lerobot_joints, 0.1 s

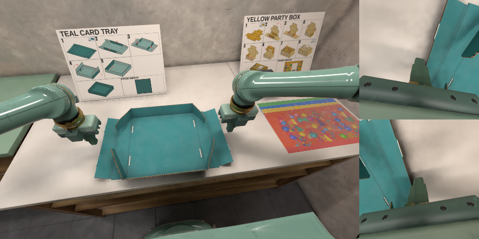R joints 98 52 -107 114 106 -88 90, 447 -244 828, -1 -2 -100, -2 -100 2, 0. L joints 80 55 -83 110 106 -101 85, 463 264 828, 0 0 -100, -2 -100 0, 0. Torso joints 266. Base. Head -8 53. Camera 170 -10 1292, 60 -8 -80, -14 -99 0
{"right_j1.pos": 98.2, "right_j2.pos": 52.4, "right_j3.pos": -107.5, "right_j4.pos": 113.7, "right_j5.pos": 106.2, "right_j6.pos": -87.9, "right_j7.pos": 89.9, "right_grip.pos": 0, "left_j1.pos": 79.5, "left_j2.pos": 55.4, "left_j3.pos": -83.4, "left_j4.pos": 110.3, "left_j5.pos": 106.2, "left_j6.pos": -100.9, "left_j7.pos": 85.0, "left_grip.pos": 0, "t1.pos": 265.6, "forward.pos": 0.0, "left.pos": 0.0, "turn_left.pos": 0.0, "pan.pos": -7.9, "tilt.pos": 52.9}

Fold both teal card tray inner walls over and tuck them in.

{"right_j1.pos": 98.0, "right_j2.pos": 52.3, "right_j3.pos": -107.5, "right_j4.pos": 113.4, "right_j5.pos": 106.1, "right_j6.pos": -87.7, "right_j7.pos": 89.7, "right_grip.pos": 0, "left_j1.pos": 79.2, "left_j2.pos": 55.3, "left_j3.pos": -83.4, "left_j4.pos": 109.9, "left_j5.pos": 105.8, "left_j6.pos": -100.6, "left_j7.pos": 84.7, "left_grip.pos": 0, "t1.pos": 265.6, "forward.pos": 0.0, "left.pos": 0.0, "turn_left.pos": 0.0, "pan.pos": -8.0, "tilt.pos": 53.0}
